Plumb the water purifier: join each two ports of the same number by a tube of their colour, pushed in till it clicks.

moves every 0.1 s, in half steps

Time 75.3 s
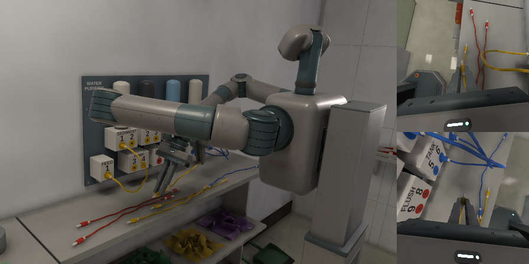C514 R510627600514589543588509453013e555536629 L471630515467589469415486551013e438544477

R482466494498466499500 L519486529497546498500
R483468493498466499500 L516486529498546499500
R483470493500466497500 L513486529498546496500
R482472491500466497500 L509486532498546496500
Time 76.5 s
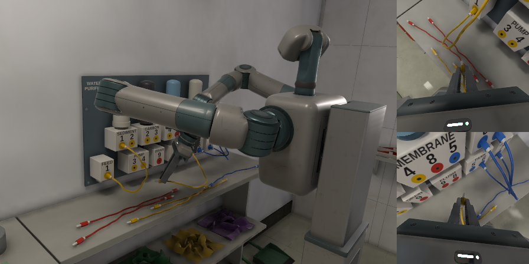C514 R499612595489590543599505515013e557525629 L472624534456590499483493598013e441537483

R478474489500466497500 L484494545497544500500e499486487
R477474491501466498500 L483496547497546500500e497496483
R477474491501466498500 L480496547497546500500e493504475
R474474491501466498500e509484502 L479496549497546500500
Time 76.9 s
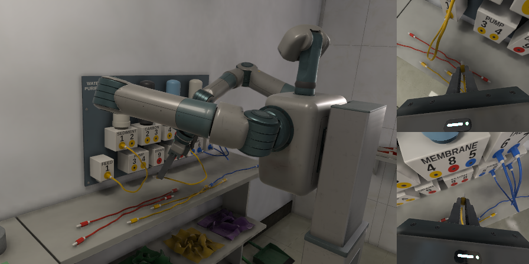C514 R495608594482590540593503536013e559522629 L469624542457590509511495599013e440536480

R473474490501466498500e509484502 L478496551497546500500
R473472493501466498500 L477498552497546500500
R472472494500464500500 L474498555499546502500
R470470498500464500500 L473500557498546503500
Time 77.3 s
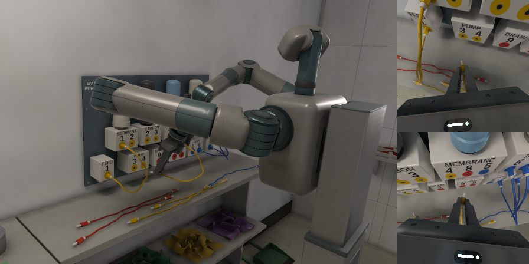C514 R489603592475590536583501555013e561519629 L464624551461590519538497592013e439536477

R468470496501466498500 L473500557498544503500
R468472499501470498500 L473500554498540503500
R469476502503474500500 L471500550499536502500
R471482509502480501500 L471500543499528502500
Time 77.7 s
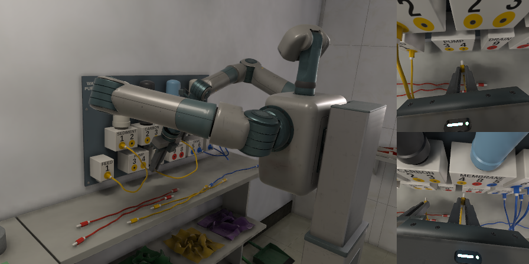C514 R484599592470590532573500569013e562518630 L459624560465590526558499581013e439536475

R473486513502486501500 L474498535502518501500
R483492510 L485498521
R494496505
hold
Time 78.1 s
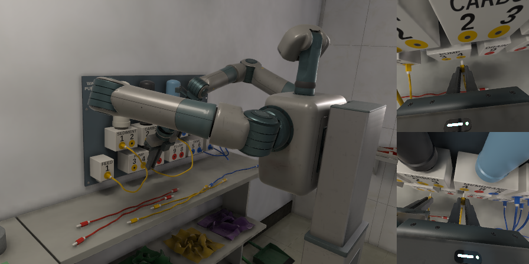C514 R479597594467590530567500574013e563518630 L455625566467590530566499575013e439536475

L503498500499500502500
hold
hold
R498498503497498498500 L498498503498502499500
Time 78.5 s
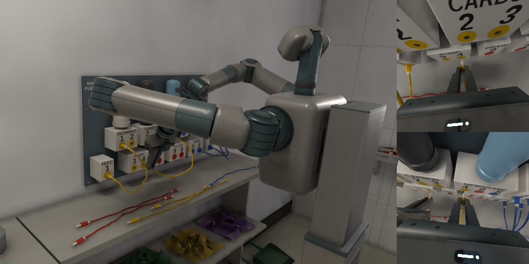C514 R479597594467590530567500574013e563518630 L455625566467590529566500575013e439536475

R494498505495494496500 L492498507
R491498508 L488498509
R490498510 L489498512
R491498513 L489498512
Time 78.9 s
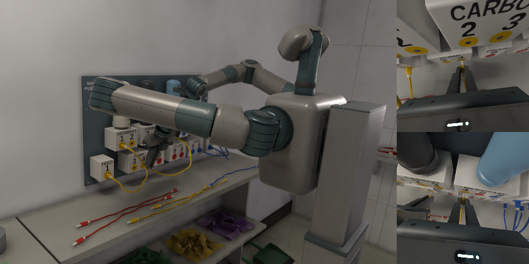C514 R478597595468591527565500576013e563519631 L452625567468590529567500574013e439536475

R489498515502500501500 L488496513
R487498515 L487496515502500501500
R485500517503500502500 L484496518
R485500517 L485498517
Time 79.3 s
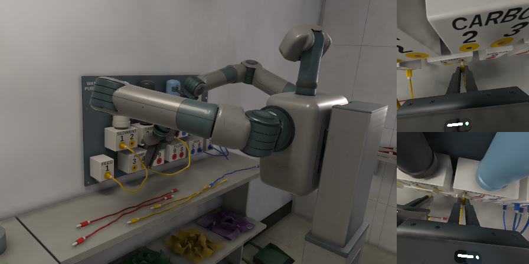C514 R476597597468591527565500576013e563520631 L451625568468591528567500574013e439536476

L487498515
hold
hold
R484500518502502504500 L481496519504500505500
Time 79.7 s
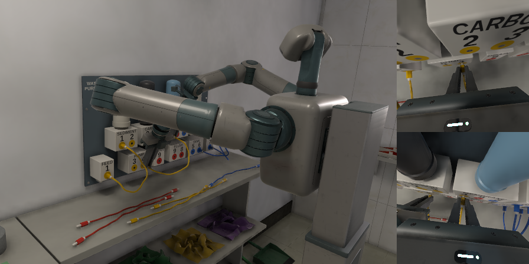C514 R476597597468591527565500576013e563520631 L451625569468591528567500574013e439537477

R475498527504502505500 L471496526505500506500e501498506
R470498535505502506500 L465496531507500508500
R465498541507502510500 L458496536510500510500
R462500542 L457496538
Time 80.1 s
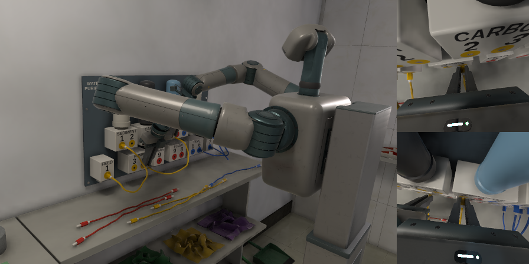C514 R475597598468591527565500576014e562521630 L449624570468590529567500574012e440536478

R462500542509502512500 L460498535509500512500
R467500538 L461498533
R470500535 L463498530
R481500523505498506500 L479500519505500506500
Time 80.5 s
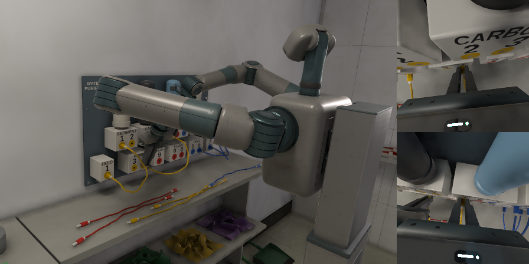C514 R474597599468591528566500575012e562522630 L449624570468590529567500574012e440537478

R493500510503498502500 L492500507503500502500
R500500500502498501500 L503500500502500501500
R506500495500498500500e504488498 L509500494500500500500
R508500493 L509502494
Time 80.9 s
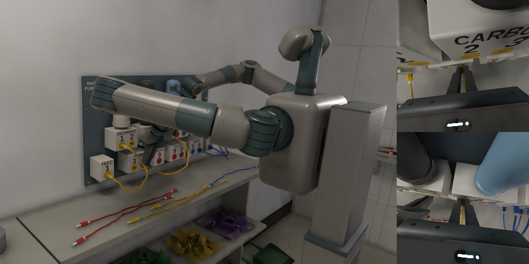C514 R474597599468591528566500575012e562520631 L449624570468590529567500574012e439536477

hold
hold
R506500495498498499500
hold
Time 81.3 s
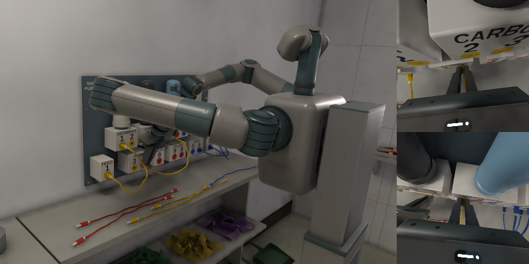C514 R474597599468590528566500576012e562519630 L449624570467590529567500574012e439536477

L509500494
R506500495498498499510 L509500494498500496510
R506500495498498499509 L509500494498500496509
R506498495 L509498494
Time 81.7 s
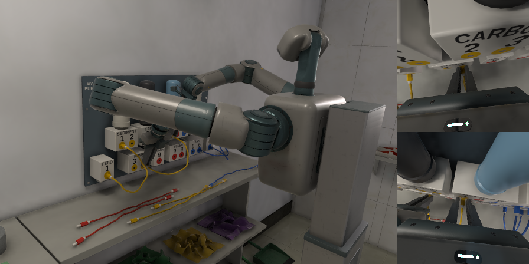C514 R475597598468591527565500576021e563519630 L449624570468590529567500574012e439536476

R510480493 L517478487
R518462486 L521450481498500499500
R525450476500502500500 L526418472500498500500e507450480
R530450470500508500500 L524400461500492500500e510434470
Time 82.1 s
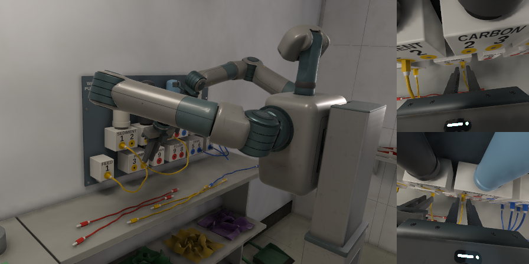C514 R478591595468591527565500576021e564516630 L453615567468590529567500575021e440532474

R532466456500520500500 L510394443499482502500
R534486443502532501500 L493402428499470502500
R535504436503540500500 L478422419499462502500
R533516435503544500500 L470438416502458501500
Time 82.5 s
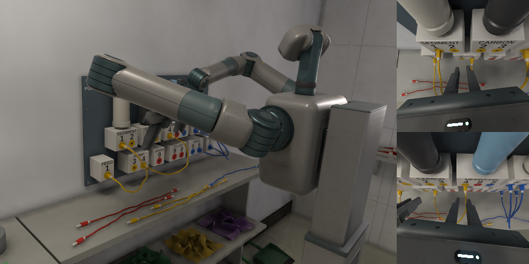C514 R483589586474590534579500562021e560511624 L451599554463590523552500585021e442520465

R533522435503546500500 L466456415502456501500
R533526435502546501500 L464468417500456503500
R533526438502546501500 L462482420499456502500e505490456
R532528439502544501500 L464494421499456502500
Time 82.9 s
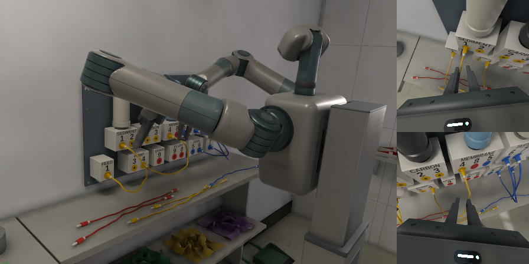C514 R489594574484590541593500537021e549510614 L444594539457590513527499596021e442518454

R533532442502544501500e446506438 L461504422500456503500
R533536442503546500479 L461514422499456504500
R531540444503546500500 L458524422499456504500
R530542445503546500500 L458534425498456503500
